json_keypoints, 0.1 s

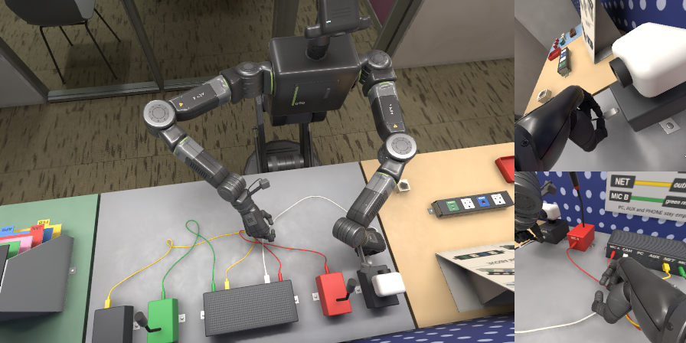R 501 -203 894, 0 55 -83, 100 2 1, 4, tips 17 33 106, 18 61 108, 6 43 74, -10 40 66, -21 39 60. L 626 109 856, 16 4 -99, 2 -100 -4, 0, tips 17 -36 106, 19 -52 108, 6 -45 63, -10 -42 56, -22 -42 51. Base. Camera 747 -310 1851, -44 8 -90, 14 99 2
{"right": {"points": [501.6, -268.7, 994.0, 489.0, -202.8, 893.7, 513.3, -202.2, 894.0], "thumb": [17.4, 32.9, 106.5], "index": [17.9, 61.1, 108.0], "middle": [6.5, 43.2, 74.3], "ring": [-9.6, 40.3, 66.2], "little": [-20.9, 38.7, 59.8]}, "left": {"points": [606.1, 104.3, 974.3, 626.0, 99.1, 855.7, 625.6, 119.1, 856.4], "thumb": [17.2, -36.5, 106.4], "index": [18.9, -52.4, 108.3], "middle": [6.1, -44.9, 62.5], "ring": [-10.0, -42.2, 56.1], "little": [-21.8, -41.8, 51.1]}, "base": [0.0, 0.0, 0.000]}

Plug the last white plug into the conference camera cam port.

{"right": {"points": [501.8, -268.9, 993.8, 489.3, -203.0, 893.6, 513.3, -202.4, 893.9], "thumb": [17.4, 32.5, 106.4], "index": [18.3, 61.4, 108.0], "middle": [6.5, 43.3, 74.5], "ring": [-9.7, 40.5, 65.5], "little": [-20.7, 38.6, 59.9]}, "left": {"points": [610.2, 104.8, 974.3, 629.7, 98.9, 855.6, 629.1, 118.9, 856.2], "thumb": [18.5, -47.2, 100.1], "index": [21.6, -41.6, 101.0], "ring": [-10.5, -41.8, 56.6], "little": [-21.1, -41.1, 51.8]}, "base": [0.0, 0.1, 0.000]}
